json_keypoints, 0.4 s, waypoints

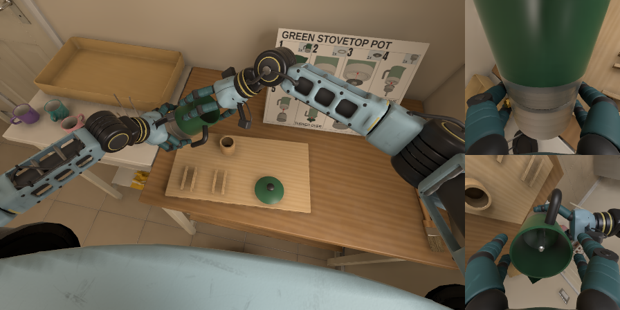R 480 136 212, -2 72 -70, -55 58 61, 105, tips 19 -60 131, 19 61 131, -19 60 131, -19 -60 131. L 477 226 123, 61 -35 -71, -78 -45 -44, 86, tips 19 51 131, 19 -51 132, -19 -53 132, -19 54 132. Base. Head 8 62. Camera 119 12 674, 46 6 -88, 14 -99 0
{"right": {"points": [482.2, 49.8, 296.1, 514.1, 99.5, 174.3, 445.9, 171.8, 250.1], "thumb": [18.8, -60.4, 131.2], "index": [18.6, 60.7, 131.4], "middle": [-18.6, 60.1, 131.5], "ring": [-18.6, -60.2, 131.0]}, "left": {"points": [403.9, 267.8, 208.5, 435.7, 202.3, 99.4, 518.0, 249.4, 146.4], "thumb": [18.7, 51.3, 131.3], "index": [18.6, -50.7, 131.8], "middle": [-18.6, -53.3, 131.7], "ring": [-18.6, 53.7, 131.6]}, "base": [0.0, 0.0, 0.000], "head": [0.140, 1.082]}

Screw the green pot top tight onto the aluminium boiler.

{"right": {"points": [470.4, -21.8, 358.0, 541.5, 27.2, 254.1, 437.2, 87.7, 286.0], "thumb": [18.8, -60.2, 131.3], "index": [18.6, 60.6, 131.4], "middle": [-18.6, 60.3, 131.4], "ring": [-18.6, -60.3, 130.7]}, "left": {"points": [389.5, 256.2, 176.7, 446.1, 181.7, 88.5, 505.6, 243.1, 123.0], "thumb": [18.8, 16.2, 128.4], "index": [19.6, 0.2, 122.8], "middle": [-17.6, -0.3, 122.7], "ring": [-17.6, 1.7, 123.6]}}
